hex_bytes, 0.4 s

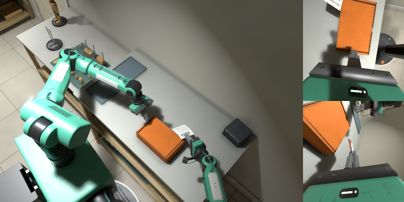R 193 1215 581, -38 34 86, -13 -94 32, 0. L -26 1238 708, 30 91 -30, -71 0 -70, 0. Base. Camera 1380, 0 83 55, 100 0 0

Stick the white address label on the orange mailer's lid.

A2F8518F3801B506D0FFF800800800800800800FEA800800800
